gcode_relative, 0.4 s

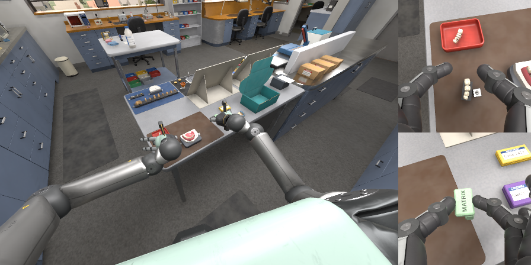R 661 -282 974, 82 -1 -57, 0 -100 3, 18, tips 0 -20 145, 23 78 145, 0 16 146, -23 78 145. L 581 35 971, 76 14 -63, 11 -99 -8, 30, tips 0 25 145, 23 -102 129, 0 -23 146, -23 -102 129. Base. Camera 130 -22 1498, 63 -18 -75, -27 -96 0

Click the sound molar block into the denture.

T1 G91 G1 X0.0 Y0.0 Z0.0 A0.0 B0.0 C0.0 S3.0
T2 G91 G1 X-16.5 Y-3.8 Z-28.9 A-1.1 B0.1 C-0.1 S30.7
